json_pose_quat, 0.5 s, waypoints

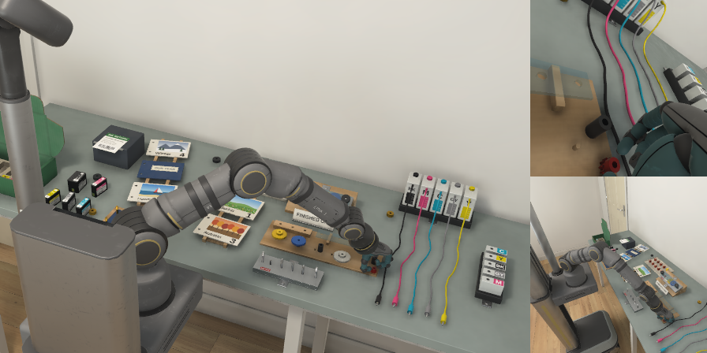R 443 -463 11, 0 0 -100, 64 -77 0, 11, tips 14 23 91, 14 56 92, 5 37 62. Base. Camera -894 -551 1166, 79 24 -56, 33 -94 7
{"arm": {"position": [0.443, -0.463, 0.011], "rotation": [0.001, -0.940, -0.341, 0.001], "gripper": 0.011, "thumb": [0.014, 0.023, 0.091], "index": [0.014, 0.056, 0.092], "middle": [0.005, 0.037, 0.062]}, "base": [0.000, 0.000, 0.000]}

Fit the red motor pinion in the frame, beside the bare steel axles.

{"arm": {"position": [0.443, -0.464, 0.006], "rotation": [0.000, -0.940, -0.341, 0.000], "gripper": 0.007, "thumb": [0.015, 0.027, 0.090], "index": [0.015, 0.051, 0.091], "middle": [0.005, 0.036, 0.062]}}
